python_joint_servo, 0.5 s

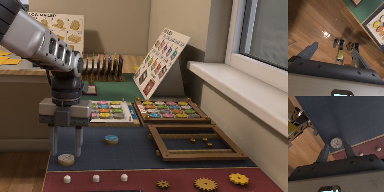R joints 72 98 -103 137 -112 67 -8, 231 -357 32, 0 0 -100, 77 -64 0, 45. L joints -25 126 38 128 -60 76 -126, 324 240 249, 0 0 -100, 0 -100 0, 110. Torso joints 365. Base. Camera -91 -1027 384, 61 74 -27, 78 -62 7
right.servo_j([1.249, 1.717, -1.800, 2.383, -1.956, 1.171, -0.141])
right.gripper.move(0.045)
left.servo_j([-0.439, 2.198, 0.656, 2.234, -1.046, 1.329, -2.208])
left.gripper.move(0.110)
torso.move(0.365)
base.move(0.000, 0.000, 0.000)

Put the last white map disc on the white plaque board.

right.servo_j([1.223, 1.690, -1.824, 2.357, -1.991, 1.133, -0.123])
